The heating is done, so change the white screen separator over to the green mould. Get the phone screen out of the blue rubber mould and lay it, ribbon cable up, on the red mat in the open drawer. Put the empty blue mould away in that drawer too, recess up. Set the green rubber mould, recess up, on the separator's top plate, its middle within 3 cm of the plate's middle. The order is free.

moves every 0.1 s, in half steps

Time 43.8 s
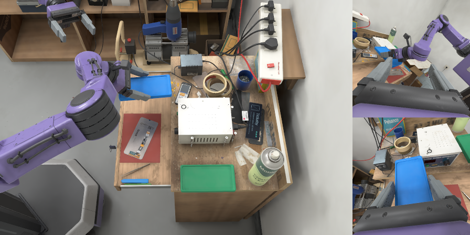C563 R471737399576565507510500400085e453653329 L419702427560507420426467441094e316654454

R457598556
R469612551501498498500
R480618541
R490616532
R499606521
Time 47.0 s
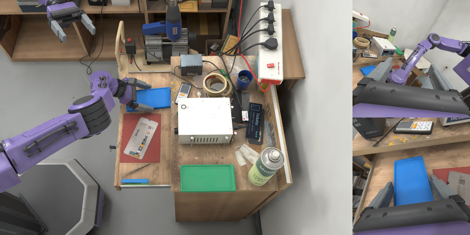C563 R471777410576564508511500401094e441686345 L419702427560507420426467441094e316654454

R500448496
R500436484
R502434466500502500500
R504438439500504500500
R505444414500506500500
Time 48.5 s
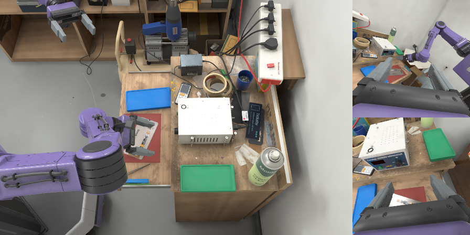C563 R478750352576565502503500400094e460654300 L419702427560507420426467441094e316654454

R547488372
R551492377
R557494387
R563496403
R574500428
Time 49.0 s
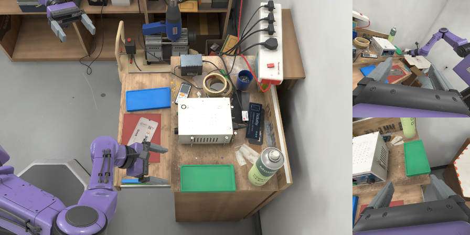C563 R490748328576565502502500400094e454655267 L419702427560507420426468441094e316654454

R586504451
R598506473
R604508486e504508505
R601508496
R590506498
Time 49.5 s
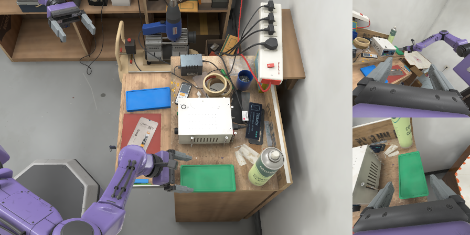C563 R508750323576565501502500400094e451658261 L419702427560507420426467441094e316654454

R570504500
R548502501
R527500502
hold
hold
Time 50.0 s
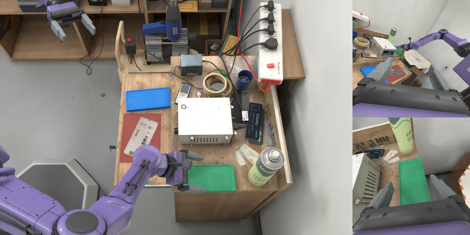C563 R518750324576565502502500400094e453658265 L419702427560507420426467441094e316654454

hold
R504504500
R512508500
R522516499
R529522501499502502500
R532526501
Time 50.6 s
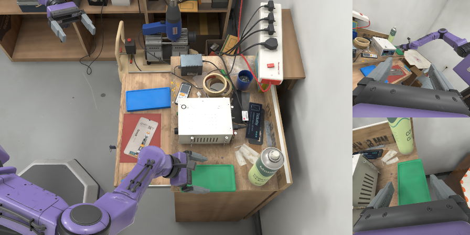C563 R522753323576565501501500400094e455658269 L419702427560507420426467441094e316654454

R528526500
R519526500
R512526500
R506526501
R502524501
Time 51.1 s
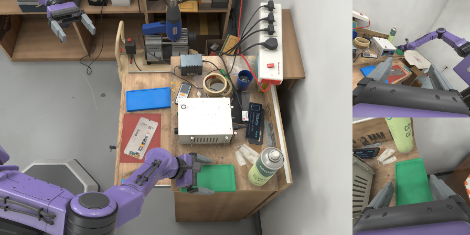C563 R526758324576565500501500400094e457659275 L419702427560507420426467441094e316654454

R500520500
R500514500
hold
R500504500
hold
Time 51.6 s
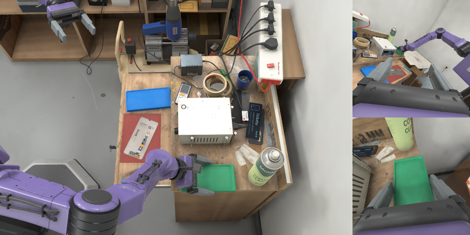C563 R526761324576565500501500400094e458660277 L419702427560507420426467441094e316654454

hold
hold
R500500500500500500460
R500500500500500500460
R500500500500500500460
R500500500500500500490
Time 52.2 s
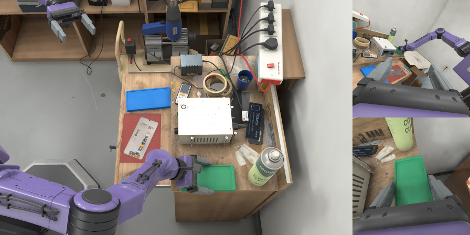C563 R526761324576566501501500400085e458660277 L419702427560507420426467441094e316654454

R500498500500500500490
R500494500500500500490
R500484500500500500490
R500466500
R499444502
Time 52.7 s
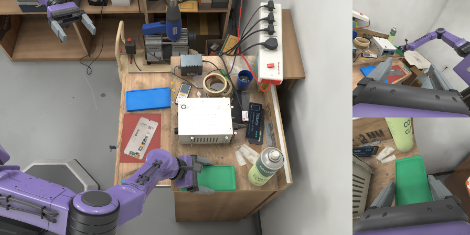C563 R526759324575566501501500400085e457660275 L419702427560507420426467441094e316654454

R499420502
R500402504
R498392511
R498392520
R498406538
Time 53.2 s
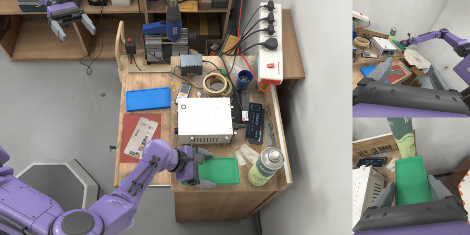C563 R526741325575566501501500400085e452655264 L419702427560507420426467441094e317654454

R498424557
R500448582
R498468599
R497484613
R494494618
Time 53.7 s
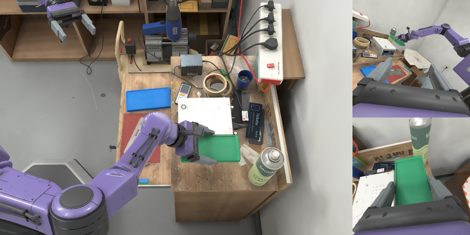C563 R525730341575566500501499400085e456647277 L419702427560507420426467441094e316654454

R493502615
R494506606
R494512592
R494514576
R495512555
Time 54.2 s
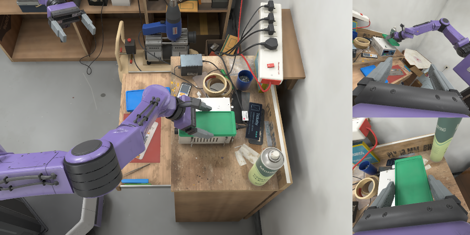C563 R524732362575566500501499400085e459647298 L419702427560507420426467441094e316654454

R498508538
hold
hold
R499498502
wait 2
R500504500
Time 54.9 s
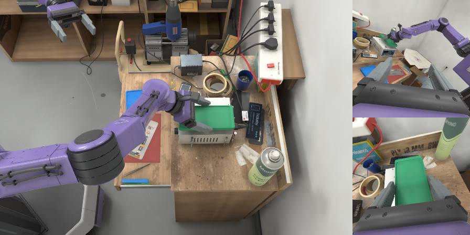C563 R524733367575566501501500400085e459648303 L419702427560507420426467441094e316654454

R500510500
R498520499
R498524499
R498522499
R498516499
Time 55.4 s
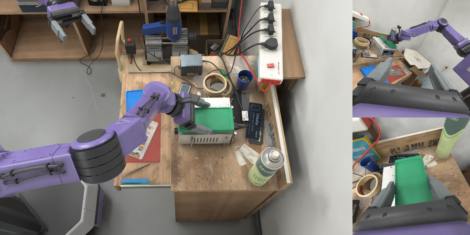C563 R524737367575566501501500400085e459650304 L419702427560507420426467441094e316654454

hold
hold
hold
R500500500500500500510
hold
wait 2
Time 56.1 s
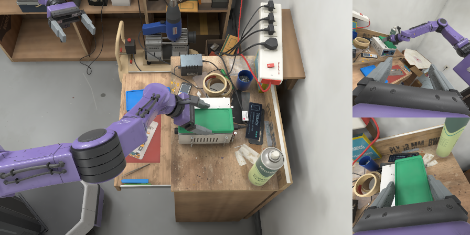C563 R524739367575566501501500400085e459651305 L419702427560507420426467441094e316654454

hold
hold
hold
R496494500
R493486500
R488470500
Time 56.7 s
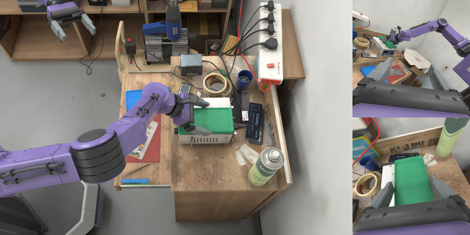C563 R523737367576566501501500400094e459650304 L419702427560507420426467441094e316654454

R482458499
R472444500
R461436500e486452480
R445430502
R430428500
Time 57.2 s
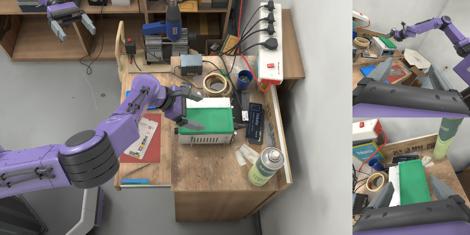C563 R516725367576566501501500400094e457642300 L419702427560507420426467441094e317654454

R416428500
R408430498
R409436499
R419444498
R437456499
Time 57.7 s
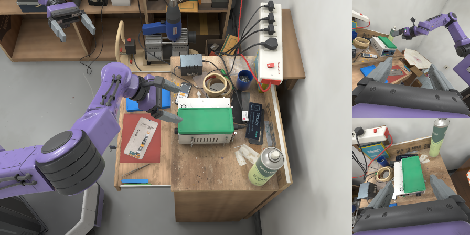C563 R500713367576565501501500400094e453632295 L419702427560507420426467441094e317654454

R456470499
R475482499
R488492500
R497498501500500500500
hold
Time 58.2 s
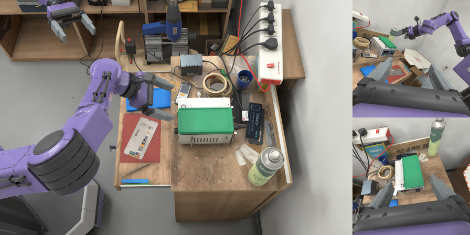C563 R494709367576566501501500400094e451629294 L419702427560507420426467441094e316654454

R500500500
hold
hold
hold
hold
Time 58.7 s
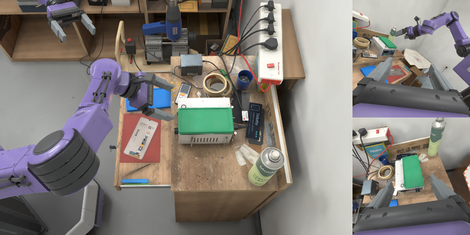C563 R494709367576565501501500400094e451629294 L419702427560507420426467441094e316654454

done
